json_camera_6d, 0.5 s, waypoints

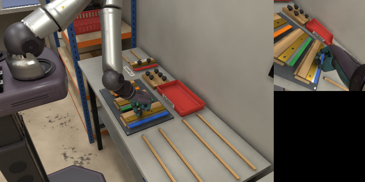R 12 86 947, 0 79 61, 89 -28 36, 3, tips 3 33 124, 27 58 125, 7 45 69, -10 42 62, -21 41 56. Base. Camera 1552, 0 -79 -61
{"arm": {"position": [0.012, 0.086, 0.947], "rotation": [-0.457, -0.542, 0.705, 0.889, -0.278, 0.363], "gripper": 0.003, "thumb": [0.003, 0.033, 0.124], "index": [0.027, 0.058, 0.125], "middle": [0.007, 0.045, 0.069], "ring": [-0.010, 0.042, 0.062], "little": [-0.021, 0.041, 0.056]}, "base": [0.000, 0.000, 0.000]}

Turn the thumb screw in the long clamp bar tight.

{"arm": {"position": [0.012, 0.086, 0.947], "rotation": [-0.471, -0.538, 0.699, 0.882, -0.286, 0.374], "gripper": 0.000, "thumb": [0.018, 0.042, 0.121], "index": [0.018, 0.051, 0.122], "middle": [0.007, 0.045, 0.068], "ring": [-0.010, 0.042, 0.062], "little": [-0.021, 0.041, 0.056]}, "base": [0.000, 0.000, 0.000]}
